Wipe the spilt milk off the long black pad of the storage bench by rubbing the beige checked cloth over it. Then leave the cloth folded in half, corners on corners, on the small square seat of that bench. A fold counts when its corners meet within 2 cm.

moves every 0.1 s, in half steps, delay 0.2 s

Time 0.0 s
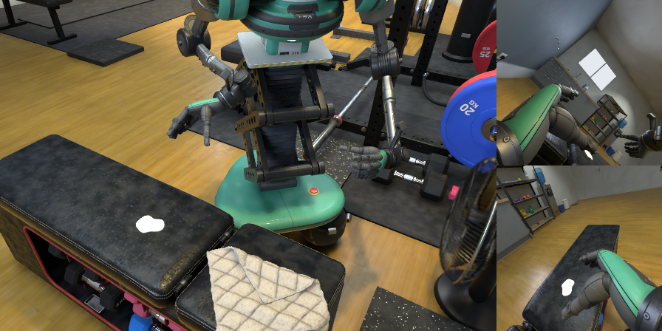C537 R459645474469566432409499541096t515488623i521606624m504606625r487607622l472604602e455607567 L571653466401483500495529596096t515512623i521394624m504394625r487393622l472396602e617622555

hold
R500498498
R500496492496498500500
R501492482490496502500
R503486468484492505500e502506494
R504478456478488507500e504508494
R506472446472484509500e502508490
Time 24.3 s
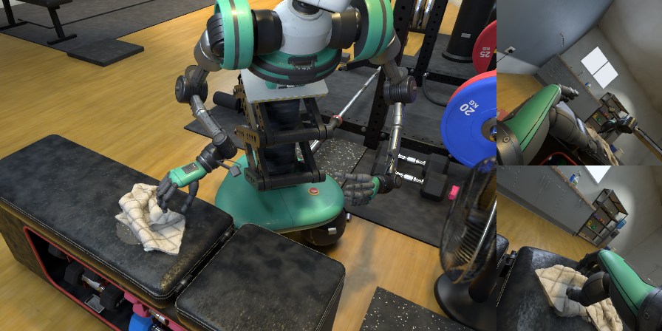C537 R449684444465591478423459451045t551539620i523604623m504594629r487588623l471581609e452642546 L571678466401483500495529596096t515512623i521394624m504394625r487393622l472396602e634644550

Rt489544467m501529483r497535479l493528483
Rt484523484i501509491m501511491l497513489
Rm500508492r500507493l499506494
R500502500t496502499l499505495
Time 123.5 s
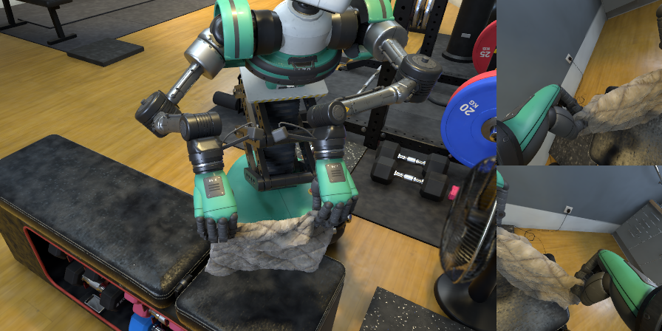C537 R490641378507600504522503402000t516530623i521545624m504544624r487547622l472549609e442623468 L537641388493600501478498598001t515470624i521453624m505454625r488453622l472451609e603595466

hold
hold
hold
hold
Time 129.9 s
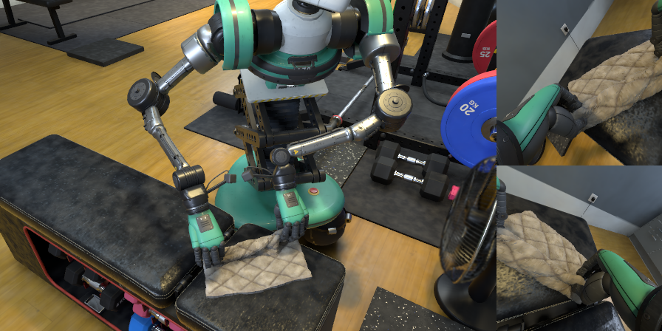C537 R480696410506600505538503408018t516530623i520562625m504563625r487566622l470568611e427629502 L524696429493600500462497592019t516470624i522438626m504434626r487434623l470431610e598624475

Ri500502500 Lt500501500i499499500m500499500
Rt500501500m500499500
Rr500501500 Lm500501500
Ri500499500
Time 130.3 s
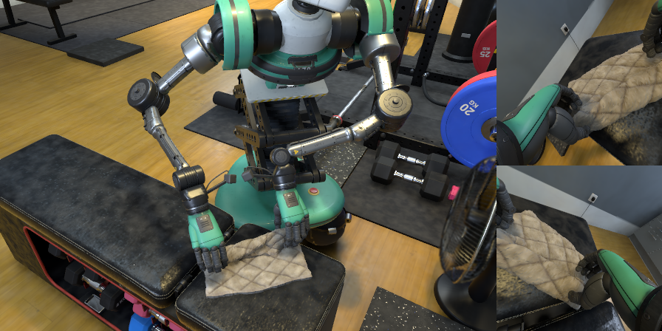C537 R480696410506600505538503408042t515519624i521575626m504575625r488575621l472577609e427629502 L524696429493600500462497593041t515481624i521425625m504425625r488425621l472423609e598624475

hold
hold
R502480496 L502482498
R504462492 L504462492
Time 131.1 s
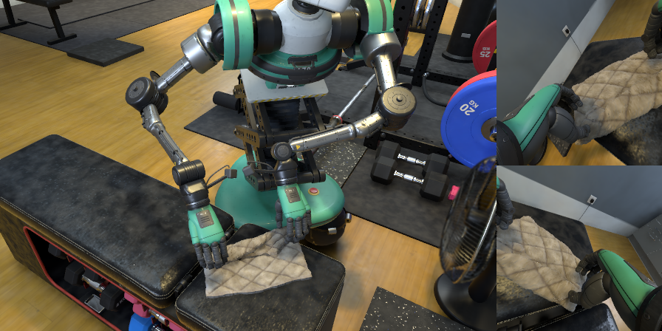C537 R480688408506600505538502407041t515519625i521574626m504575625r488575621l472577609e426626499 L526688426493600500462498592040t515481624i521426625m504425625r488425621l472423609e600619473

R502496438500522500500t500497500i500503500m500503500r500503500l500503500 L532496409500522502500t500503500i500497500m500497500r500497500l500497500e518478493
R502508438500524500500t500498500i500502500m500502500r500502500l500502500 L532508409498524502500e510486496
R500532454498516500500t500498500i500503500m500502500r500503500l500503500 L525532431498516500500t500502500i500498500m500498500r500498500l500498500
R499552472498508500500 L514552459
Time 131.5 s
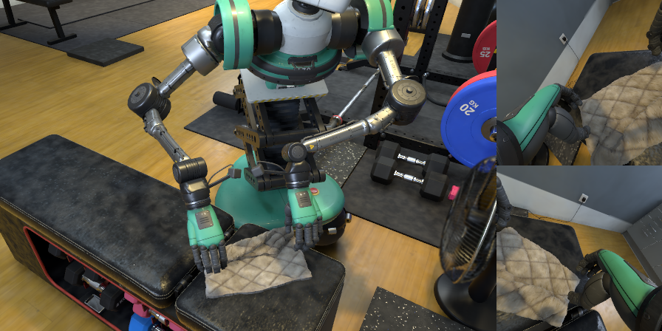C537 R481684397506600505526503404046t515516625i521577626m504578625r488578621l472580609e433632491 L531684410493600501474497596047t515484624i521422625m504422625r488422621l472420609e603614471

R500554488i500501500 L505554482498502500500
R500542496 L502544496
R500524502 L500524502
R500508502
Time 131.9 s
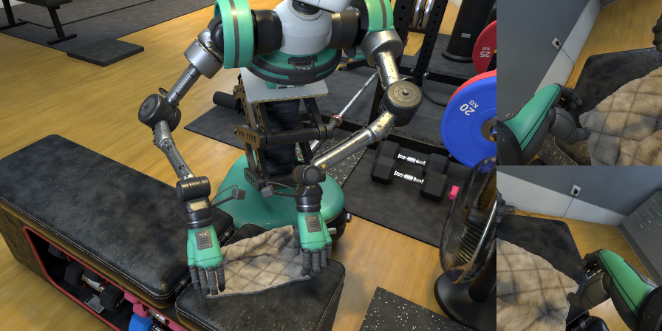C537 R481694391507600504521503402049t515515625i521579626m504579625r488580621l472582609e438636489 L534694402493600501479497598049t515485624i521421625m504421625r487420621l472418609e600618472

L500500500
hold
R500502500 L500502500
R498514500 L500514498
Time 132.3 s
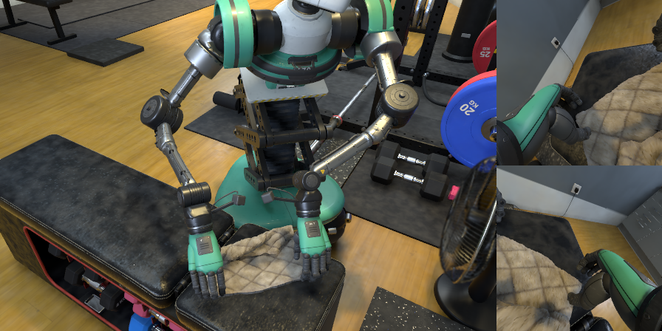C537 R481696391506600504521502402049t515515625i521579626m504579625r488580621l472582609e438636490 L534696402493600500479498598049t515485624i521421625m504420625r487420621l472418609e599619473

R498526498 L500528496
R498530496 L500532496
R498524496 L500526496
R498516498 L500516498
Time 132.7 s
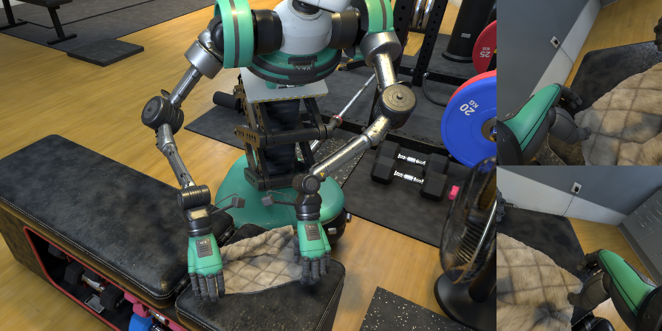C537 R480700391506600504521502402049t515515625i521579626m504579625r488580621l472582609e440638489 L534700402493600501479498598049t515485624i521421625m504420625r487420621l472418609e597621474

R500510500
R500508500 L500510502
R500510500t500499500 L500508502t501497500m501497502
hold
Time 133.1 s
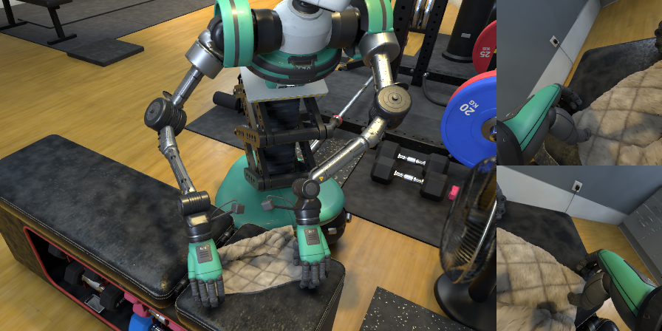C537 R480703391506600503521502402049t515515625i521579626m504579625r488580621l472582609e440638489 L534701401493600500479498598051t514487624i521421625m503422624r487420621l472418609e596621474

R500508500t500503500i500497500m500497500r500497500l500496500 L500506500t501496500i500503500m501501501r500503500l500504500
Rt500505500i500495500m500495500r500495500l500494500 Lt500494500i500505500m500504501r500505500l500506500
Ri500495500l500494500
Ri500495500m500495500r500495500l500494500 Li500505500m500504501r500505500l500506500
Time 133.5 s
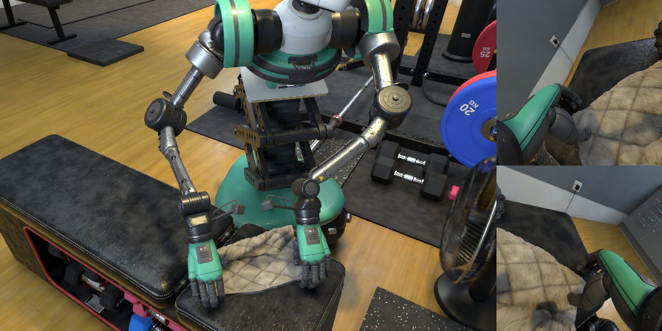C537 R480703391506600504521502402048t515514625i521577626m504577625r488578621l472579609e441638489 L534701401493600500479498598048t515487624i521423625m504423625r488423621l472422609e596621474

R500506502i500494500m500495500r500495500l500494500 L500506502502500502500t500495500i500505500m501505500r500505500l501506500
Rt500505500i500494500m500495500l500494500 Lt500495500i500505500r500505500l501506500
Rt500506500i500494500m500495500r500496500l500495500 Lt500495500i500505500m501505500r500505500l500505500
Ri500494500m500495500r500496500l500495500 Lt500494500i500505500m500505500r500505500l500505500
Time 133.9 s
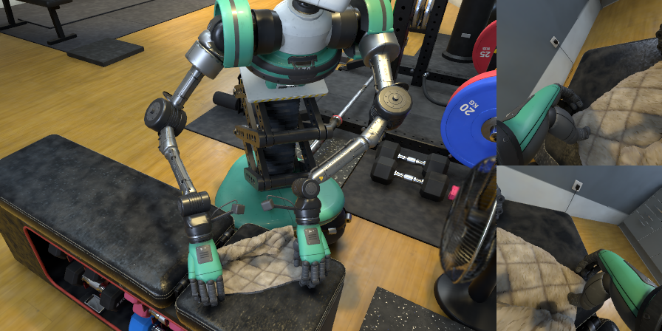C537 R480703391506600504521503402041t515515625i521571626m504572625r488572621l472572609e440638489 L534701401493600500479498598042t515483624i521429625m504424625r488428621l472428609e596621474

Rt500507500i500494500m500495500r500496500l501495500 Li500505500m500505500r500505500l500505500
Rt500502500i500494500m500495500r500496500l501495500 Lt501493500i500505500m500505500r500505500l500505500
Ri500494500m500495500r500496500l500495500 Lt501493500i500505500m500505500r500505500l500505500
Ri500494500m500495500r500496500l500496500 Lt501492499i500505500m500505500r500505500l500505500
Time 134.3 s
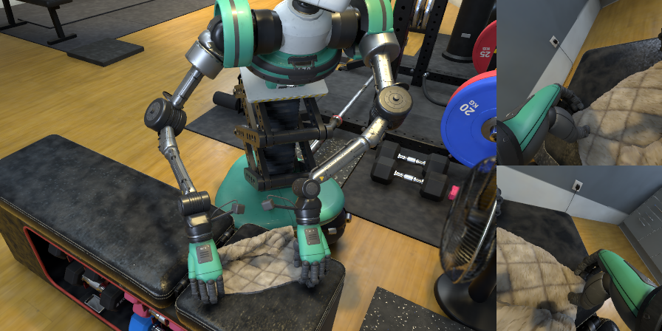C537 R480703391506600504521503402034t515516625i521564626m504566625r488568621l472566609e440638489 L534701401492600500479498598035t514481625i521435625m504427625r488434621l473434609e596621474

Ri500494500m500495500r500496500l500496500 Lt501491499i500505500m500505500r500505500l500505500
Ri500494500m500495500r500496500l500495500 Lt501496499i500505500m500505500r500505500l500505500
Ri500493500m500495500r500496500 Li500505500m500505500r500505500l500505500
R500508500i500493499m500495500r500496500l500495500 Li500505500m500506500r500505500l500505500
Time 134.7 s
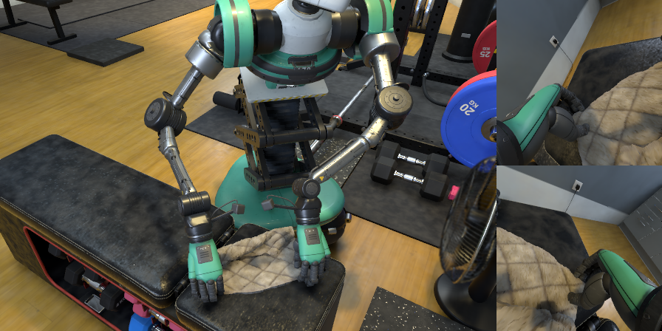C537 R480703391506600504521503402027t515515625i521556626m504559625r488562621l472560609e440638489 L534701401492600500479498598025t515476625i521441625m504430626r488441622l472441609e596621474

Ri500492498m500495500r500496500l500495500 Lt500499500i500505500r500505500l500505500
Rm500495500r500496500l500495500 L500508504i500506500m500506500r500505500l500505500
Rm500495500r500496500l500495500 Li500506499m500506499r500505500l500505500
Rm500494500r500496500l500495500 L500510504i500506499m500506500r500505500
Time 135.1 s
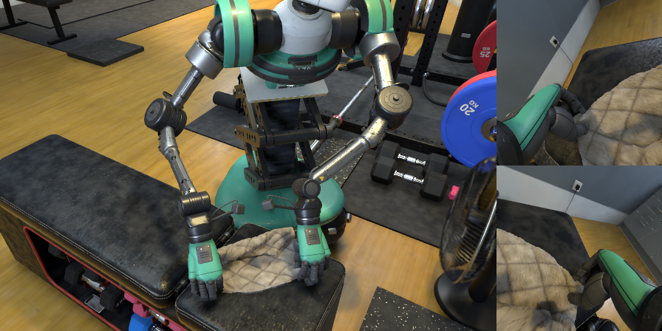C537 R481703391506600504521503402020t515515625i521548625m504553626r488557621l472554609e441638489 L534701401492600500479498598022t515477624i521447626m504433626r487447622l472447609e596621474

Rt501515498i499498499m500498499r500494500 Li500505499m500506500r500505500
Rt503533492i498489495m501494496r500492500 Lm500505500r500503500
Rt505548483i497481490m501491494 L500508504m500506500
R500506498t506550479i498481489m501490494 Lm500506499
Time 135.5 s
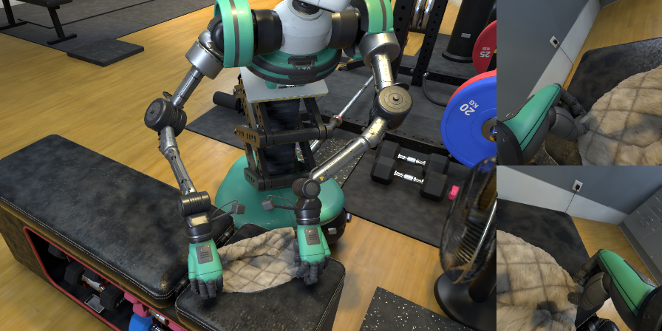C537 R480703391506600504521503402016t515516625i520545624m504548625r488552622l472549609e440638489 L534701401492600500479498598017t515477625i521452625m504437626r487452622l472450609e596621474

Rt505543480i499481489m500492496 Lm500506500
Rt505543479m501492497 Lm500506500
Rt505543479 Lm500505500
Rt505544478 L500510502m500506500
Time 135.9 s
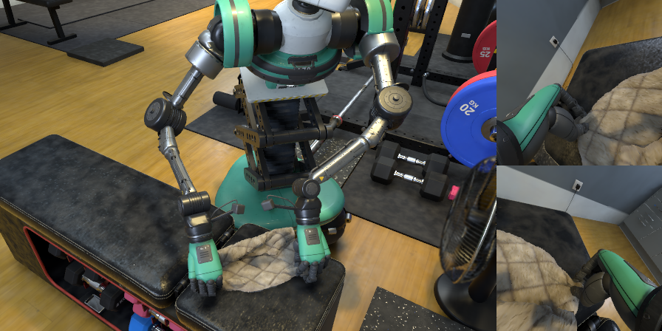C537 R480703391506600504521503402000t516529624i521544623m505543622r488547621l472549609e440638489 L534701401492600500479498598012t515476624i520455624m504442626r487453622l472451609e596621474

R500506498 Lm500506500
Rt505544478 L500508504m500506500
Lm500507499
Lt501486498i500502499m500503498
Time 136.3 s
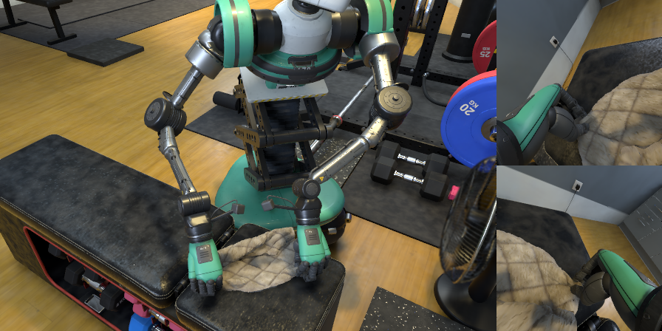C537 R480703391506600504521502402000t516530624i521544623m504542622r488547621l472549609e440638489 L534701401492600500479498598010t515477625i520455624m504448626r487453622l472451609e596621474

Lt503469491i499511495m501506496
L502508502t505456481i498518490m501509494
Lt506454477i497520488m501510494
L504508498
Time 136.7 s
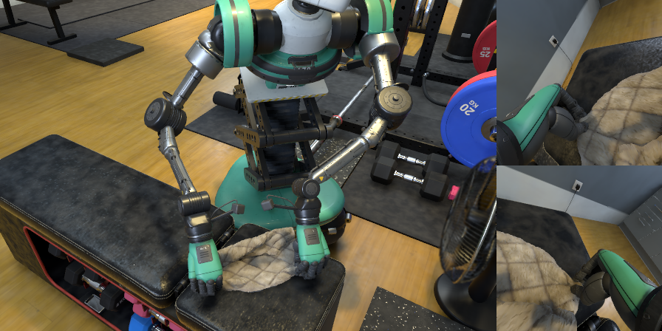C537 R480703391506600504521502402000t516530624i521544624m504542623r488547621l472549609e440638489 L533701402492600501479498598002t515472624i520456623m504453624r487453622l472451609e596622474

R500508498 Lt506456477m501508496
Lt506456477m501509496
Lt506456477
Lt506455477m501510495
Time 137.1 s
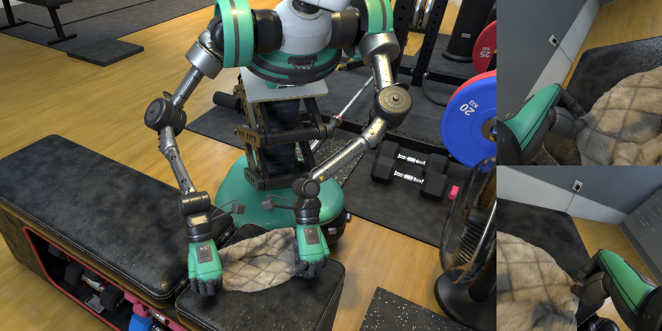C537 R480703391506600504521502402000t516530624i521544624m504542623r488547621l472549609e440638489 L533701402492600501479497598000t515469624i521455624m504454623r487453622l472451609e596622474

hold
R500504498 L504504498t506455476m501510494
R500490500 L504490500
R502470500 L504470500
